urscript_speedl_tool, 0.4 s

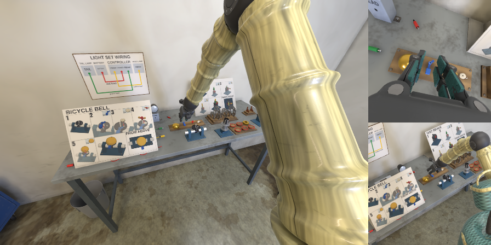R -6 458 771, -20 78 60, 95 0 31, 30. Camera 542, 0 55 84, 100 0 0

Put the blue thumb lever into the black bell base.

speedl(in_tool([-0.017, 0.008, 0.019, 0.00, 0.00, 0.00]), a=5)
rq_move(186)
